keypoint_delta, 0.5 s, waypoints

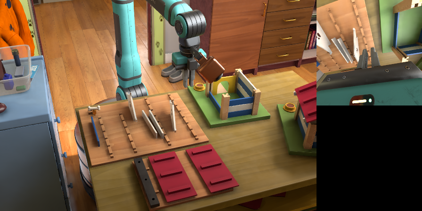R 103 689 1157, 1 100 1, 96 -1 28, 11. Camera 839, 0 56 83, 100 1 0

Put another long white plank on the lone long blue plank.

R401534438498499498497500501
